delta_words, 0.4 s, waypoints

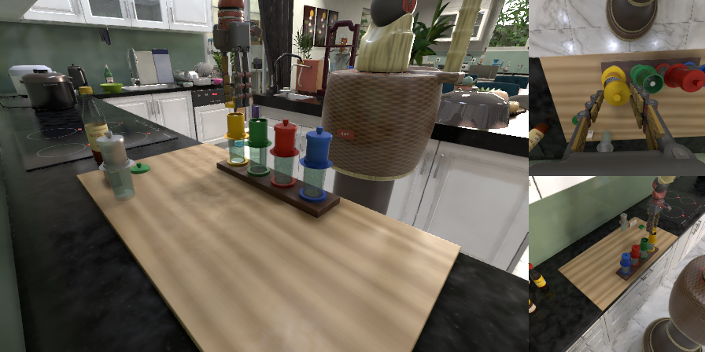R -82 111 730, 0 100 -1, 70 -1 -72, 54. Camera 341, 0 43 90, 100 -1 0

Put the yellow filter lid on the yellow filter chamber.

R left 1 down 18 away 12 tipaway 1 ccw 1 close 9
